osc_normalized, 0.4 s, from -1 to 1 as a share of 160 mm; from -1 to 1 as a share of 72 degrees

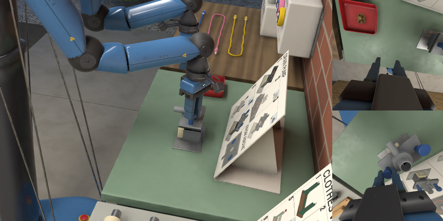R 499 41 970, 0 0 -100, 39 92 0, 25. L 407 306 997, 0 -1 -100, 8 -100 1, 40. Base. Camera 684 -1128 1717, -19 82 -53, 96 27 8

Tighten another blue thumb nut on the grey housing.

[0.001, 0.000, 0.006, -0.004, -0.003, -0.718, 0.69, 0.000, 0.000, 0.000, 0.000, 0.000, 0.000, 0.14, 0.000, 0.000, 0.000]
